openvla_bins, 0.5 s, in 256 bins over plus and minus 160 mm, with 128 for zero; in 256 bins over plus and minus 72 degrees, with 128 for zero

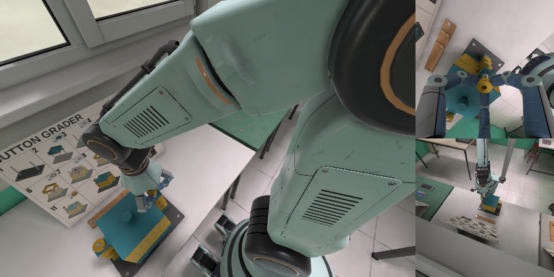R -157 153 482, 0 64 77, 85 40 -33, 24, tips 0 -21 132, 17 9 132, -17 9 132. Base. Camera 631, 0 -64 -77

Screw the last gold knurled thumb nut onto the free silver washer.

128 132 132 128 128 128 16 128 128 128 128 128 128 128 128 128 128 128 128
